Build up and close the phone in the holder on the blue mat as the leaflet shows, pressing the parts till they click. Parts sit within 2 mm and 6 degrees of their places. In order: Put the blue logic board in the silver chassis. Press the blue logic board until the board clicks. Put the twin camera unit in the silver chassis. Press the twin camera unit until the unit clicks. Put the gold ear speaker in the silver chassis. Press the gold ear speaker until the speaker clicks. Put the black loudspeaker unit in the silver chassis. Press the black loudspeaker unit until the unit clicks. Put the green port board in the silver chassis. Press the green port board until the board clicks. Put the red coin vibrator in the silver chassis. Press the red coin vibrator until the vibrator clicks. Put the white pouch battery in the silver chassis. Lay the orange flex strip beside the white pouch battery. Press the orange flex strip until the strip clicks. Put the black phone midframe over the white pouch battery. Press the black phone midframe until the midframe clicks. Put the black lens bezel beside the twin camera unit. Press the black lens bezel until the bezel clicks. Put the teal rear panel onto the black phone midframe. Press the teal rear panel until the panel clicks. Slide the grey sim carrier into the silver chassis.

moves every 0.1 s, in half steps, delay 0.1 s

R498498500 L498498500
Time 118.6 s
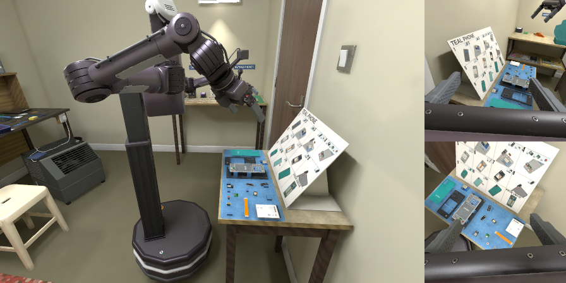C525 R528552402555577533555497417110e418523388 L550565542526518405404501474110e457565621

B499497496
B495490485
B489480470
R494502491 B484470456
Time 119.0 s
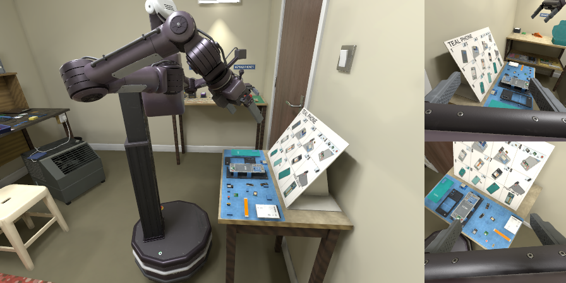C525 R526552399555577532554497416110e416523387 L551565539524517405403501476110e459565619

L493496487 B480462445
B477457437
B474454431
B473453429
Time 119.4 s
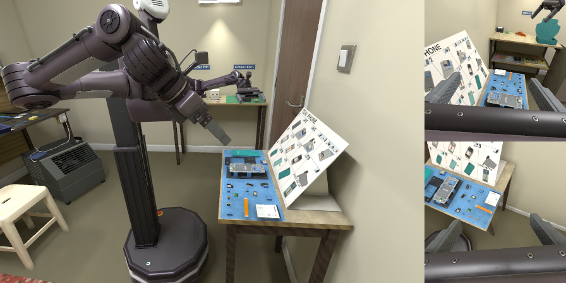C525 R499552361560577521537497407110e393523373 L549565494506518402400501494110e472565595

B474454431
B476457437
B480463444
B484470454
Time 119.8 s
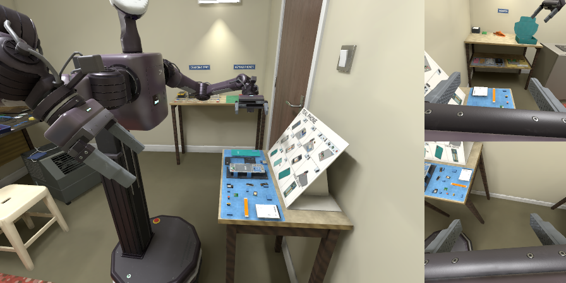C525 R462552328564577509517497401110e360523361 L538565448486518403401501515110e485565562

B489478467
B494488483
hold
hold
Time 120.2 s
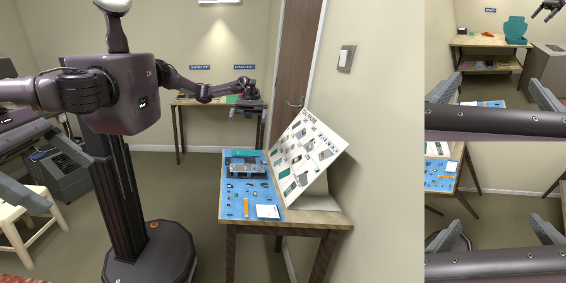C525 R445552317564577503508497400110e343523358 L531565429477518404403501523110e488565544

hold
hold
hold
hold
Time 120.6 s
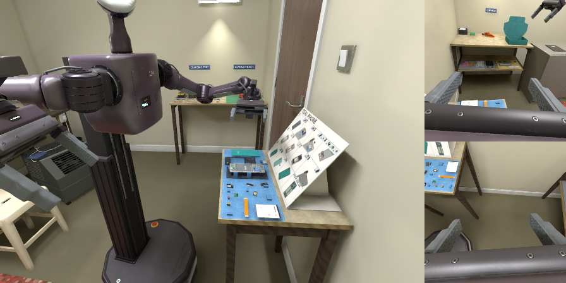C525 R446552318564577503509497400110e344523358 L533565431478518404403501523110e488565545

hold
hold
hold
hold
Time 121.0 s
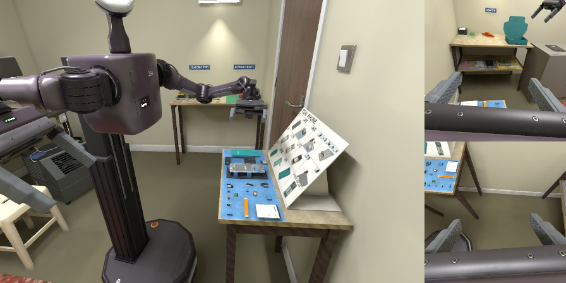C525 R446552318564577503509497400110e343523358 L532565430478518404403501523110e488565544

L499504506502496502460
L502512512505490503460
L508520519507482505460
L511526524509478506460
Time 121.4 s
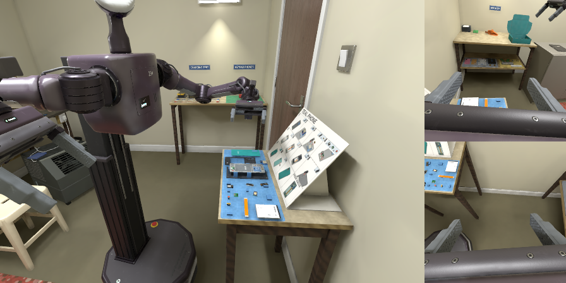C525 R446552318564577503509497400110e343523358 L533567432482520404402499518099e487565546

L513530528510474508460
L514536530512472510473
L514538532514470512500
L516536532514468510500
